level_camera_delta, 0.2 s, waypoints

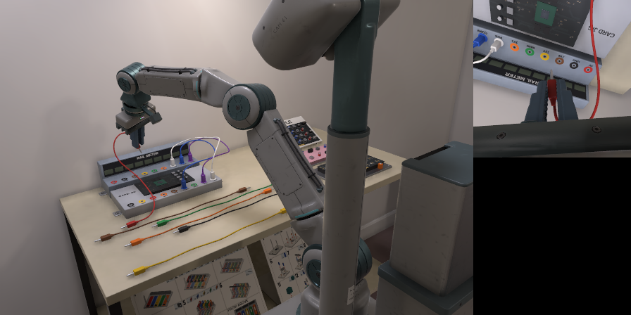R -318 393 1090, -17 92 35, -60 18 -78, 11. Base. Camera 570, -2 39 92, 100 5 0

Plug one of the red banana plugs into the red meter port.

R458517496505512515489
